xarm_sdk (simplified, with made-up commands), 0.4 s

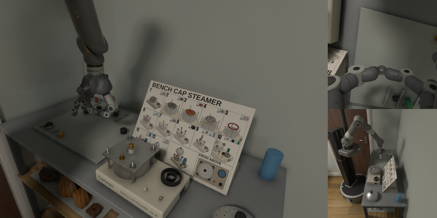R 471 208 940, 1 1 -100, -60 80 0, 10, tips 0 -19 158, 30 100 174, 0 14 160, -30 104 173. Base. Camera 282 -511 1342, 51 73 -45, 84 -54 7
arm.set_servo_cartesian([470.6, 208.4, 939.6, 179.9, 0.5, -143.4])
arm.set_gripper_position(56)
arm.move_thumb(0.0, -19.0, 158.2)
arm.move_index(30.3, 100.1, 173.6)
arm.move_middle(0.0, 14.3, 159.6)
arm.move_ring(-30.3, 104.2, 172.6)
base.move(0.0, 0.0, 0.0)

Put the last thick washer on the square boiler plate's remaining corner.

arm.set_servo_cartesian([450.8, 99.7, 957.4, 180.0, -0.1, -169.2])
arm.set_gripper_position(0)
arm.move_thumb(0.0, -16.1, 156.7)
arm.move_index(30.3, 99.8, 173.8)
arm.move_middle(0.0, 9.5, 157.4)
arm.move_ring(-30.3, 110.6, 167.9)
